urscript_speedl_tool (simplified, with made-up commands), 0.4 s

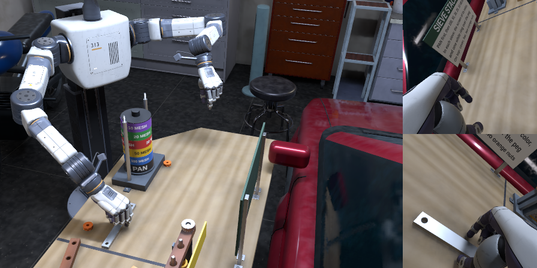R -235 895 912, 0 100 0, 96 0 -28, 20, tips 15 23 125, 15 71 126, 7 43 74, -10 40 66, -22 40 59. L 38 710 1369, 0 100 1, -41 0 91, 23, tips 15 -21 124, 15 -73 125, 7 -43 74, -10 -40 66, -21 -39 60. Base. Camera 917, 1 53 85, 100 -3 0

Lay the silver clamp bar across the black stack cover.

right: speedl(in_tool([0.000, 0.000, 0.019, 0.00, 0.00, 0.00]), a=5)
right: rq_move(232)
right: set_thumb([-0.001, 0.016, 0.000])
right: set_index([0.000, -0.021, 0.000])
right: set_middle([0.000, 0.000, 0.000])
right: set_ring([0.000, 0.000, 0.000])
right: set_little([0.000, 0.000, 0.000])
left: speedl(in_tool([0.000, 0.000, 0.000, 0.00, 0.00, 0.00]), a=5)
left: rq_move(195)
left: set_thumb([0.000, 0.000, 0.000])
left: set_index([0.000, 0.000, 0.000])
left: set_middle([0.000, 0.000, 0.000])
left: set_ring([0.000, 0.000, 0.000])
left: set_little([0.000, 0.000, 0.000])
set_base([0.000, 0.000, 0.000])
